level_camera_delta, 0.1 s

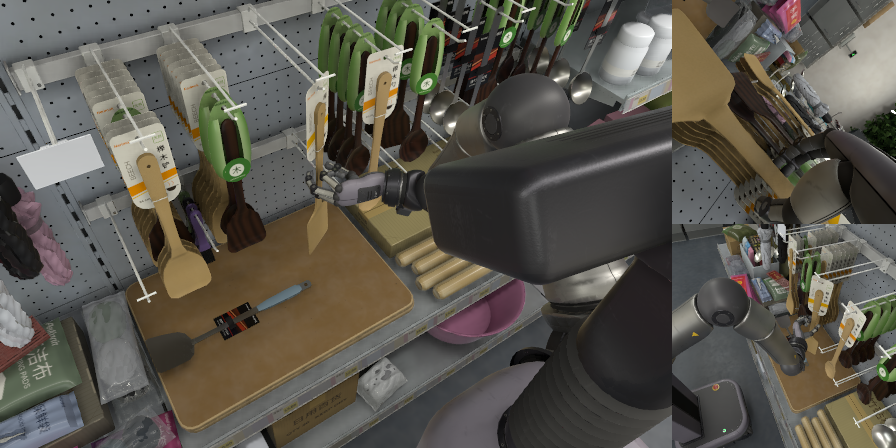R -11 608 640, -71 0 70, -70 0 -71, 30, tips 13 18 104, 20 61 106, 5 61 105, -8 34 56. Camera 1014, 2 76 65, 100 -2 0

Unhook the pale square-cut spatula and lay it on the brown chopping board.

R501501500500477500501t500500500m500500500r500500499
